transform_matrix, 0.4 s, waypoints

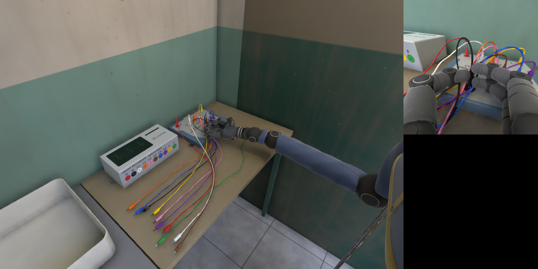R 888 -367 68, 98 15 -14, 15 -99 1, 2, tips 0 -13 159, 15 10 160, -15 13 161. Base. Camera 309 452 778, 48 -64 -60, -81 -59 -2
matrix: 0.135 0.148 0.980 0.888 0.032 -0.989 0.145 -0.367 0.990 0.012 -0.138 0.068; gripper: 0.002; thumb: 0.000 -0.013 0.159; index: 0.015 0.010 0.160; middle: -0.015 0.013 0.161
base: 0.000 0.000 0.000

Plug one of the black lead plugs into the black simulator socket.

matrix: 0.137 0.148 0.980 0.888 0.020 -0.989 0.146 -0.367 0.990 0.000 -0.138 0.064; gripper: 0.001; thumb: 0.000 -0.001 0.152; index: 0.015 0.002 0.155; middle: -0.015 0.001 0.155
base: 0.000 0.001 0.001
